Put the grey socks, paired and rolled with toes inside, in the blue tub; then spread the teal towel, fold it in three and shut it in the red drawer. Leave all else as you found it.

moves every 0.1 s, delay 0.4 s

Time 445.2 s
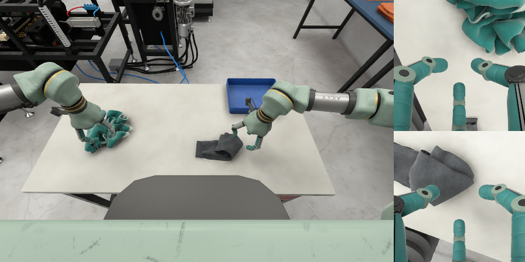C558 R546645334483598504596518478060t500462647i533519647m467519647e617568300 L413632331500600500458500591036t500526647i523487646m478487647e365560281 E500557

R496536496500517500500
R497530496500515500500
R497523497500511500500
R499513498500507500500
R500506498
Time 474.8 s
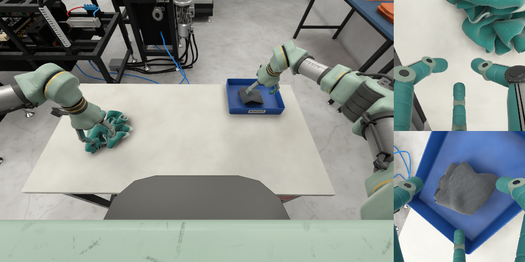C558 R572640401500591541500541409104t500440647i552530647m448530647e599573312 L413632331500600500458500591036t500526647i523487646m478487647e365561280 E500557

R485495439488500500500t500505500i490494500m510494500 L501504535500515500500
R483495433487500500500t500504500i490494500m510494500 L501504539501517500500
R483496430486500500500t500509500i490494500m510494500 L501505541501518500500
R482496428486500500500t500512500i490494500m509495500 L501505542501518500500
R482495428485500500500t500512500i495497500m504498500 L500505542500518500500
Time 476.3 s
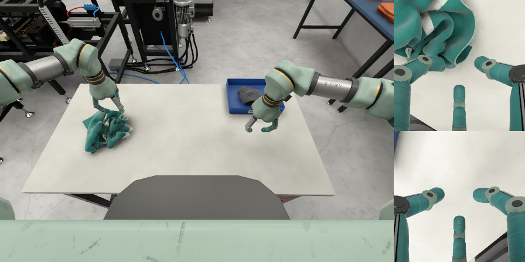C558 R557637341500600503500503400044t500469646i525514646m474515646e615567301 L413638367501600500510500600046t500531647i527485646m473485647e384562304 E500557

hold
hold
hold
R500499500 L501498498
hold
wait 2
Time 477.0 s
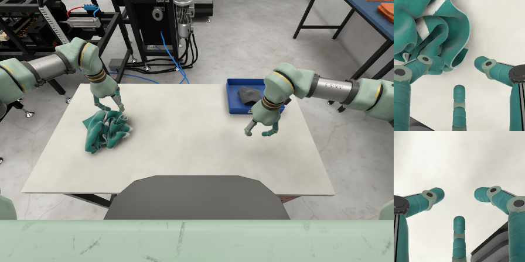C558 R556637338500600500500500400046t500469646i527516646m474515646e615567301 L413638369500600500512500599046t500531647i527485646m473485647e385562305 E500557

B500501500
B500507500
R499498498 B501519500
B502533500
R493497499 B502545499
B502553500
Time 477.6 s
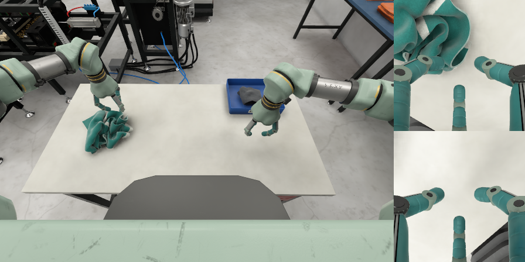C558 R556637338500600500500500400046t500469646i527516646m474515646e615567301 L413638369500600500512500599046t500531647i527485646m473485647e385562305 E500557

B502556500
B502555500
B502549499
B502539499
B501526500
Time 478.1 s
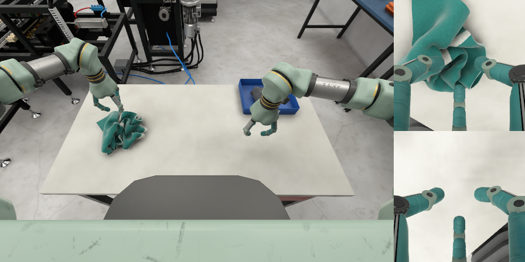C558 R554637338500600500500500400046t500469646i527516646m474515646e617567302 L412638369500600500512500599046t500531647i527485646m473485647e387563305 E500557

B501513500
hold
hold
hold
hold
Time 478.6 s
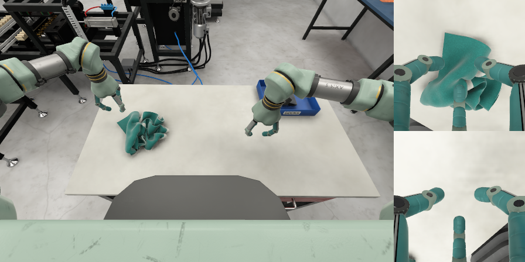C558 R557637338501600500500500400046t500469646i527516646m474515646e619567301 L415638369501600500512500599046t500531647i527485646m473485647e388562305 E500557

hold
hold
hold
hold
hold
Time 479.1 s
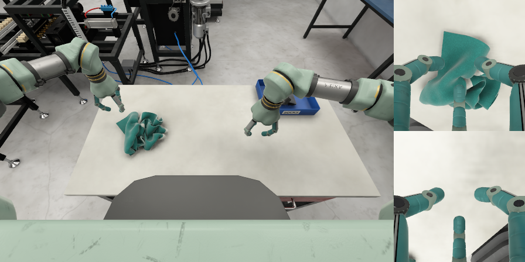C558 R555637338500600500500500400046t500469646i527516646m474515646e614567302 L413637369500600500512500599046t500531647i527485646m473485647e384562305 E500557

L502507498
L502518498
L502536497
L503549496
L503555496
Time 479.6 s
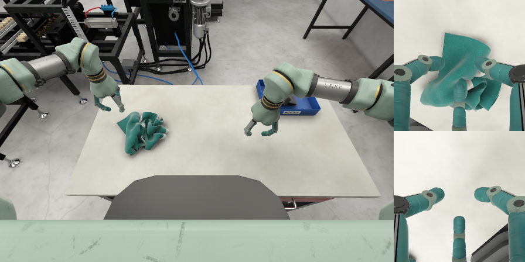C558 R556637338500600500500500400046t500469646i527516646m474515646e615567302 L413638369500600500512500599046t500531647i527485646m473485647e385562305 E500557

L502552496
L502539497
L501526497
L501513498
hold
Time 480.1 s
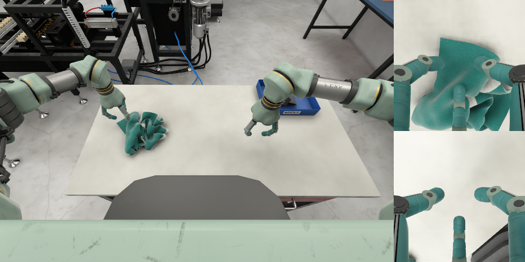C558 R556637338500600500500500400046t500469646i527516646m474515646e615567302 L414654368500600500512500599046t500531647i527485646m473485647e388570306 E500557

hold
hold
L500500499m499499500
hold
hold
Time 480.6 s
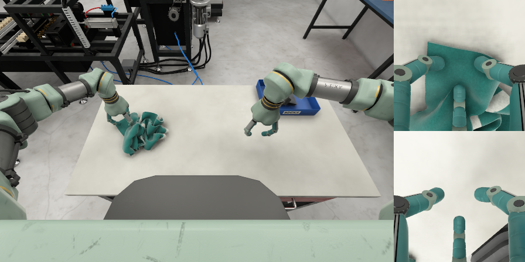C558 R556637338500600500500500400046t500469646i527516646m474515646e615567302 L415663368500600500512500599046t500531647i527485646m474485647e391577306 E500557

L500501499
L500502498
hold
L500502498t500497500i498501500m501501501
Lt500491497i489506496m510506497
L500502499t500482493i478513490m521512491
L499502499t500478491i474515486m526515486
Lt500488496i486508494m515509493
L500500499t500498501i499501502m502501501
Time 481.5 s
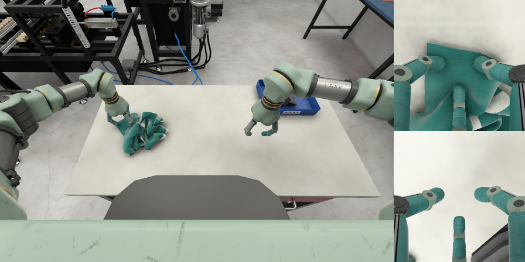C558 R556637339500600500500500400046t500469646i527516646m474515646e615567302 L415663368501600500512500599045t500531647i527485646m474485646e391577306 E500557

L500500498t500502503i503498504m498499504
L500501498i504497504m497498503
Lt500502502i504497503m497498503
L500502499t500501502i503498503m497498503
Lt500502502m496498503
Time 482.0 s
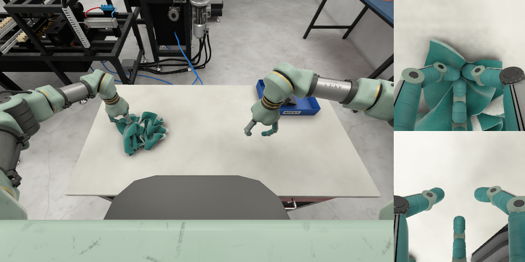C558 R556637338500600500500500400046t500469646i527516646m474515646e615567301 L415665368500600500512500599005t500513642i508496639m492495640e391578306 E500557

Lt500503502i503498502m496498503
Li503498502m495498503
Lt500505502i505497502m494497503
Lt500509502i508496502m491495503
Lt500511502i510495502m489494503
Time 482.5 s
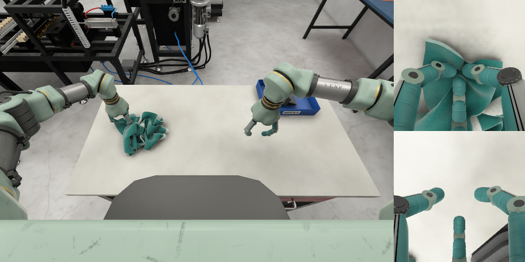C558 R556637339500600501500501400046t500469646i527516646m474515646e615567302 L414665368500600501512499599010t500513644i511493644m490494643e391578306 E500557

Lt500511503i510495503m489494503
Lt500509503i509495503m490495503
Lt500504502i504498502m496498502
L500503497t500497499i496503499m504503499
Lt500490497i488507495m512508495
Lt500485493i482510490m518511490
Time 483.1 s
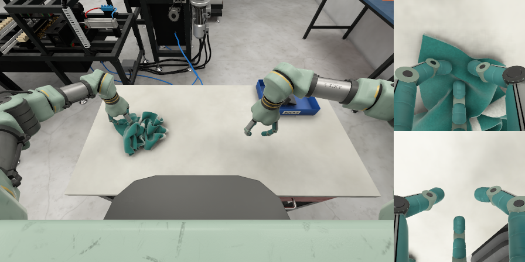C558 R555637339500600500500500400046t500469646i527516646m474515646e615567302 L414664369500600501512499599025t500521645i518490645m483490645e391578307 E500557

L500502498t500485493i482510489m518511489
Lt500487494i484509490m516509490
L500500498t500491496i488506494m512507493
L500501498t500493497i491505495m510506495
L500502498t500495498i493504497m507504497
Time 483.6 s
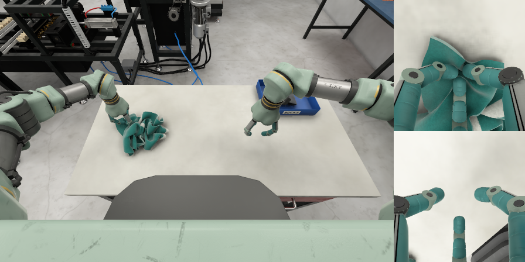C558 R556637339500600500500500400046t500469646i527516646m474515646e615567302 L414665368500600501512499599004t500513642i508496640m492496640e391578306 E500557

Lt500497500i497501499m503502499
Lt500500501i500500501m500500501
L500503498t500501502i502499502m499499502
Lt500500501i500500501m500500501
Lt500495499i494503498m506504498
L500503498t500491496i489506494m511507494
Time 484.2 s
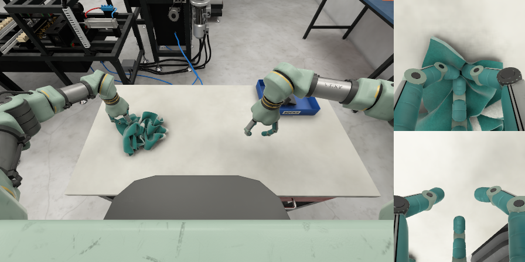C558 R556637339500600501500501400046t500469646i527516646m474515646e615567302 L414665368500600501512499599004t500512643i508496642m492495642e391578307 E500557

Lt500483490i480511485m520512485
Lt500481489i477513483m522514482
L500502498t500481488i477513482m523514481
Lm522514482
L500503497t500481488
hold
hold
L500502498
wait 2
L500498497
L500494497
L500485498
L501476498
R502498498 L504463498501500500500
R504498498 L508454496
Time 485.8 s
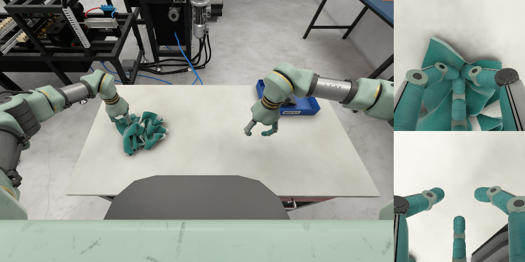C558 R555637339500600500500500400046t500469646i527516646m474515646e615567302 L414664368500600501512499599002t500511643i507496642m494495642e391578306 E500557

R507499498 L514445495502500500500
R509499499 L519438494503500500500
R512499499 L527433493504500500500
R514499499 L532430491505499500500
R517499498 L537428489506499500500
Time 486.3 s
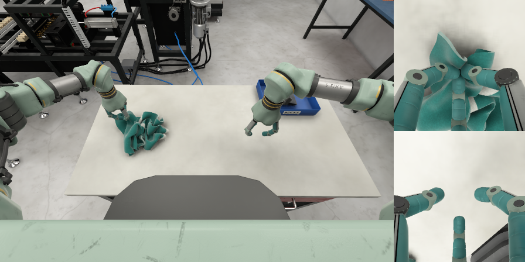C558 R556637338500600500500500400046t500469646i527516646m474515646e615567301 L416653367500600501512499599002t500511643i507496642m494495642e388572305 E500557

R518499498 L540427488506499500500
R519499498 L542426488507500500500
R519499498 L543426488507500500500
R520499498 L543426488507500500500
R519499498 L543427488506499500500
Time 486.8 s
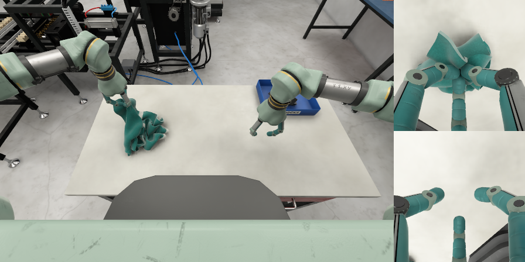C558 R561637338500600500500500400046t500469646i527516646m474515646e618566299 L427626365500600508511492599002t500511643i507496642m494495642e384559305 E500557

R518499498 L544429488506499500500
R515499498 L546431488506499500500
R513499498 L549435488507500500500
R510499499 L552439489507500500500
R507499499 L555443489507500500500m522514482
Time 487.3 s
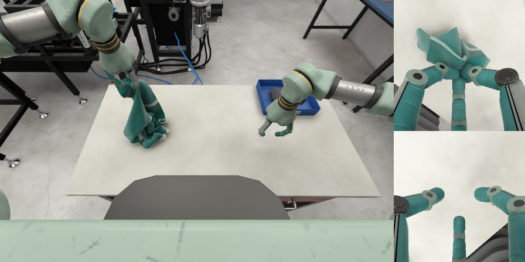C558 R568637338500600500500500400046t500469646i527516646m474515646e622565294 L443600361500598517511483598002t500511643i507496642m494495642e387544308 E500557

R505499499 L557447489506499500500
L560449489506499499500
L561451489506500499500
L562452489507500499500
L562453488507500500500
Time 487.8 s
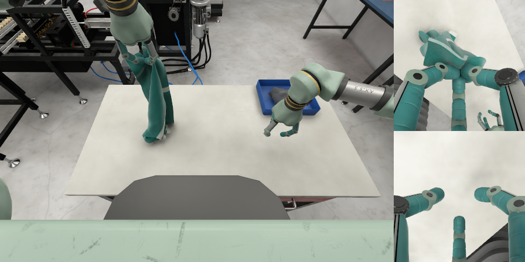C558 R573637338500600500500500400046t500469646i527516646m474515646e625565291 L465572357500596527510473596002t500511643i507496642m494496642e399528313 E500557

L562454489507500500500
L562454489507500499500
L562454489507499499500
L560455489507499499500
L556458490506499499500
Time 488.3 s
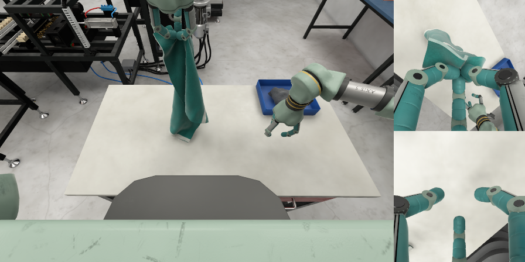C558 R574637338500600500500500400046t500469646i527516646m474515646e625565290 L490553354500593536509465593002t500511643i507496642m494496642e420513317 E500557

L551463491505500500500
L545470492505500500500
L538476493
L530483495503500499500
L523488496
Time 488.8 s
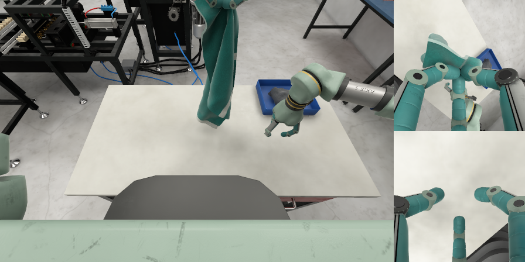C558 R574637338500600500500500400046t500469646i527516646m474515646e625565291 L514536351500590543508457590002t500511644i507496642m494496642e444500313 E500557

L516493498e521503498
L511496498e516505500
L506498499
L504499498501500500500
hold
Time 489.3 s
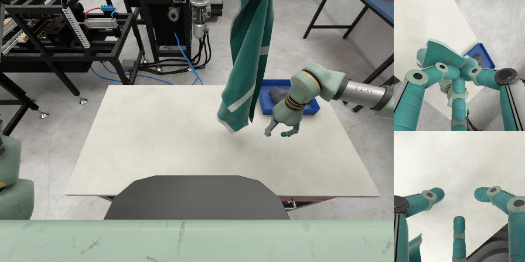C558 R573637338500600500500500400046t500469646i527516646m474515646e624565291 L528528349500588547508453588002t500511644i507496642m494496642e461494307 E500557

hold
hold
hold
hold
L498499499
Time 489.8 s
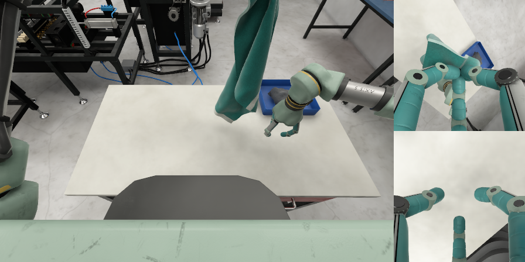C558 R573637338500600500500500400046t500469646i527516646m474515646e624565291 L531528349500588547508453588002t500511644i507496642m494496642e465495307 E500557

R498498499 L496499499
hold
hold
hold
hold
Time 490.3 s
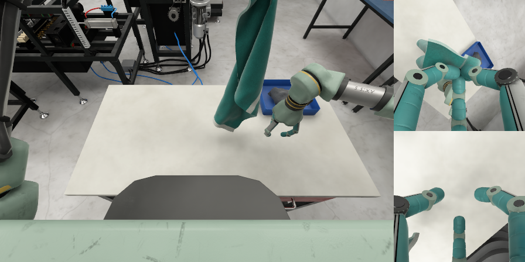C558 R574637338500600500500500400046t500469646i527516646m474515646e624565291 L531528349500588548508453588002t500511644i507496642m494496642e465495307 E500557

hold
hold
hold
hold
hold
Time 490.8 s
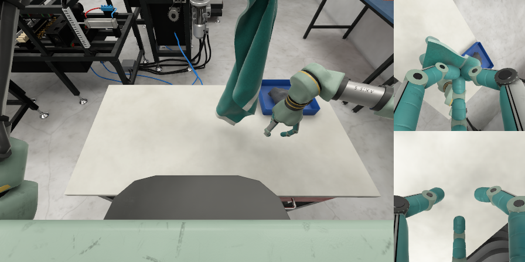C558 R573637338500600500500500400046t500469646i527516646m474515646e624565291 L531528349500588548508453588002t500511644i507496642m494496642e464495307 E500557

hold
hold
hold
hold
hold
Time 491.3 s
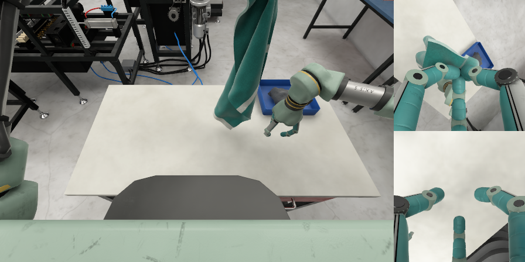C558 R573637338500600500500500400046t500469646i527516646m474515646e624565291 L531528349500588548508453588002t500511644i507496642m494496642e464495307 E500557

hold
hold
hold
hold
hold
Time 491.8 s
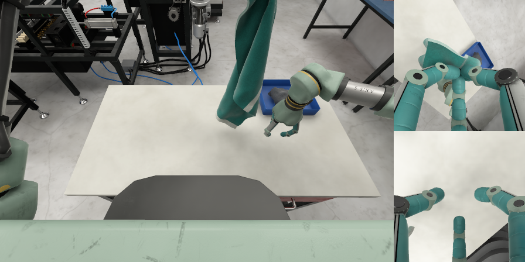C558 R573637338500600500500500400046t500469646i527516646m474515646e624565291 L531528349500588548508453588002t500511644i507496642m494496642e464495307 E500557

hold
hold
hold
hold
hold
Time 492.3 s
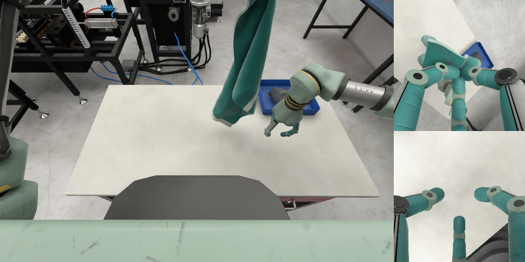C558 R573637338500600500500500400046t500469646i527516646m474515646e624565291 L531528349500588548508453588002t500511644i507496642m494496642e464495307 E500557

hold
hold
hold
hold
hold
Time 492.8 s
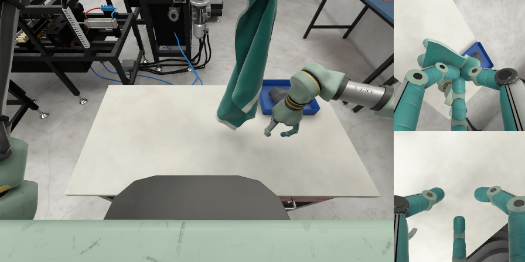C558 R573637338500600500500500400046t500469646i527516646m474515646e624565291 L531528349500588548508453588002t500511644i507496642m494496642e464495307 E500557

hold
hold
hold
L495500498
L491501497499500500500
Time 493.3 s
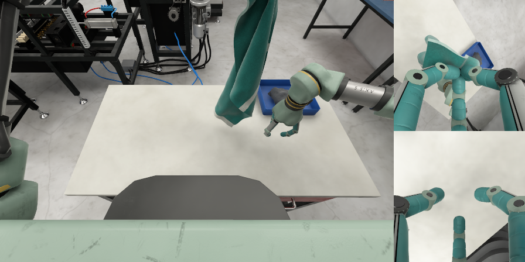C558 R573637338500600500500500400046t500469646i527516646m474515646e624565291 L531528349500588548508453588002t500511644i507496642m494496642e464495307 E500557

L485503497
L479505496498500500500
L471508496498501500500
L464511495497501500500
L457516495496501500500
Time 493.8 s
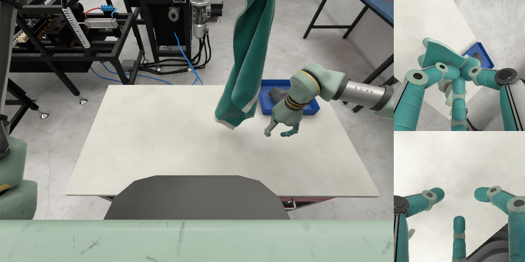C558 R573637338500600500500500400046t500469646i527516646m474515646e624565291 L529528349500588547508453588002t500511644i507496642m494496642e463495307 E500557

L452522494495500500500
L448529494495500500500
L445535493494500500500
L443542493493500500500
L441548493492500500500
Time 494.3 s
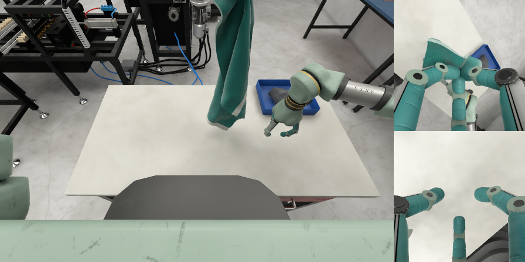C558 R573637338500600500500500400046t500469646i527516646m474515646e624565291 L517533348500590544509456589002t500511644i507496642m494496642e451497311 E500557

L440553493492500500500
L439556492492500500500e442547506
L439558492491500500500
L439558492491500500500
L439558492491500501500
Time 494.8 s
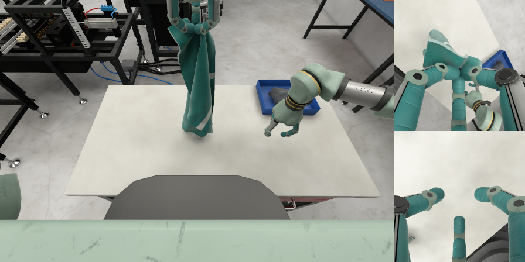C558 R573637338500600500500500400046t500469646i527516646m474515646e625565291 L496549345501593536509464593002t500511644i507496642m494496642e429506316 E500557

L440558492492500501500
R497499499 L440559492492500501500
R495499499 L441559492492500500500
R491500499 L442560492492500500500
R488500499 L443561493493499500500
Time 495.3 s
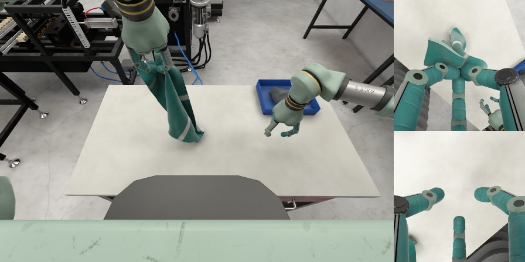C558 R574637338500600500500500400046t500469646i527516646m474515646e625565291 L472573343501597525509475596002t500511643i507496642m494495642e405525316 E500557

R484501499 L445561494493499500500
R481502500 L446562494494499500500
R478503500 L447562494494500500500
R476503500 L448562494495500500500
R475503500 L449563494495500500500
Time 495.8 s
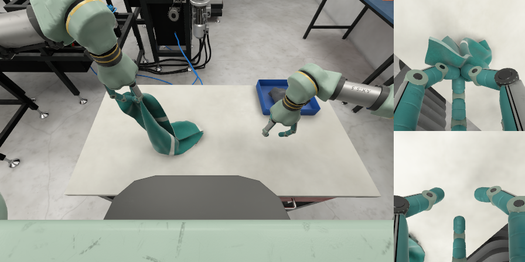C558 R571637338500600500500500400046t500469646i527516646m474515646e624565292 L449597340500599515509486599001t500511643i507496642m494495642e385542306 E500557

R475503501 L450562494495500500500
R476503501 L452559494495500500500
R478503500 L456553495496500500500
R482502499 L463545495497499501500
R485502499 L470537496498499501500
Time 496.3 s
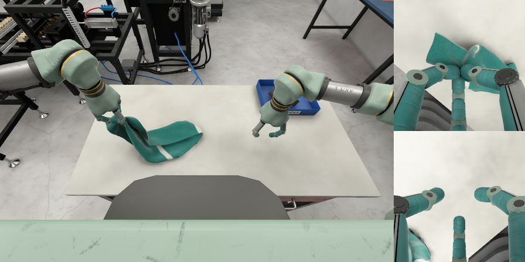C558 R562639338500600500500500400046t500469646i527516646m474515646e620567297 L428623339501600506509494599001t500511643i507496643m495495642e373555293 E500557

R489501499 L478528496498500501500
R492501500 L485519497499500500500
L491510498
hold
hold
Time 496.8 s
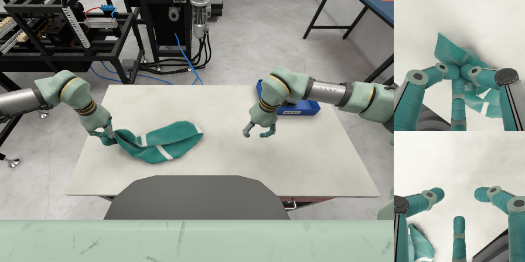C558 R555640339500600500500500400046t500469646i527516646m474515646e614569302 L412643337500600501508499600001t500511643i507496643m495495642e368564285 E500557

hold
hold
hold
L501499499
R501499498 L503499499
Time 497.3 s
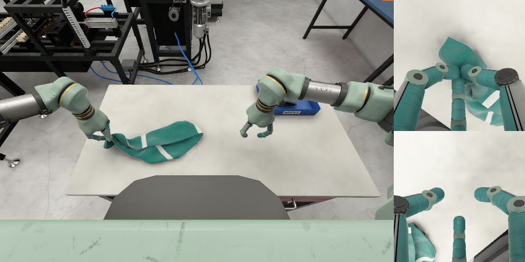C558 R553641339500600500500500400046t500469646i527516646m474515646e613570303 L409647337500600500508500600001t500511643i507496643m495495642e367565284 E500557

R502499498 L503498500
hold
hold
L501498499
hold
hold
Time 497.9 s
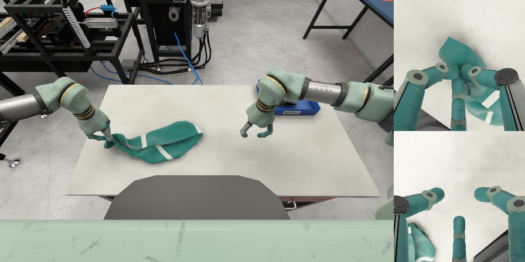C558 R553641339500600500500500400046t500469646i527516646m474515646e613570303 L409647337500600500508500600001t500511643i507496643m495495642e367566284 E500557

L503495499
L506490500501500500500
L512481501502500500500
L517473502503500500500
L523464502503500500500
L528457503504500500500
R501499500 L534448504505500500500
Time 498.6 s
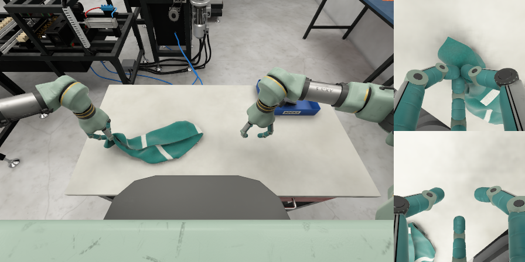C558 R553641339500600500500500400046t500469646i527516646m474515646e613570303 L410645337500600500508500600001t500511643i507496643m495495642e368565284 E500557

R502499501500501500500 L538442505505500501500
R503499502500502500500 L542439506506500501500
R506499504500503500500 L545438506506500500500
R509499507500505500500 L547438506506500500500
R512499511500506500500 L549439507506500500500
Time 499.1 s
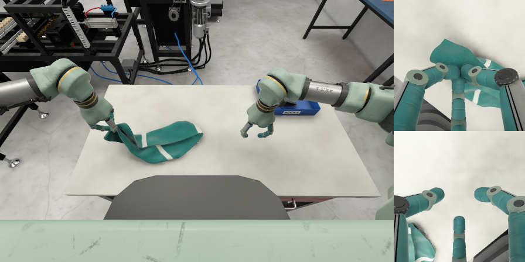C558 R553641339500600500500500400046t500469646i527516646m474515646e613570303 L419632339501600505508495600001t500511643i507496643m495495642e369561287 E500557

R515500514500508500500 L551440507507500500500e533466534
R517500517500510500500 L553440508507501500500
R519500519500511500500 L554441508507501500500
R520499520501512500500 L555441508507500500500
R521499520501512500500 L556441508507500500500
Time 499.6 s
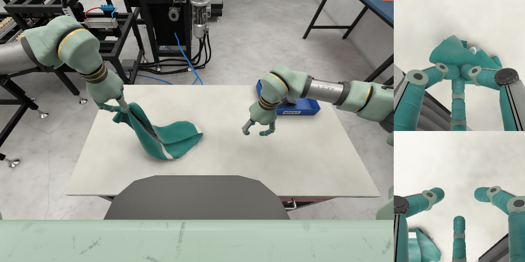C558 R556641342500600500494500400046t500469646i527516646m474515646e613570303 L438606342500599515508486599001t500511643i507496643m495495642e376551298 E500557

R521500520501512500500 L556441508507500500500
R520500520500511500500 L555441508507500500500
R519500520500511500500 L555441508508500499500
R518499519500511500500 L555443508508500499500
R517499517501510500500 L554444509507500499500t500480488
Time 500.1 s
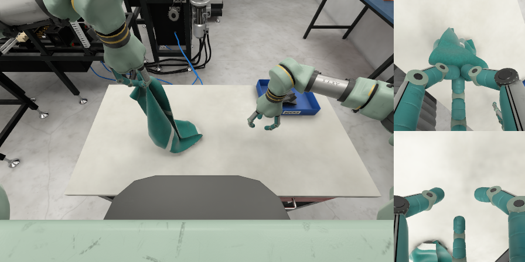C558 R564641350500600500479500402046t500469646i527516646m474515646e614570302 L460582346500597524509476597001t500511643i507496643m495495642e392535310 E500557

R514499514501509500500 L553447509507500500500
R511499511500507500500 L553449509507500500500
R508499508500505500500 L552452509507500500500
R505498505500503500500 L552454510507500500500i477514481m522515481
R503498503 L550457510506500500500
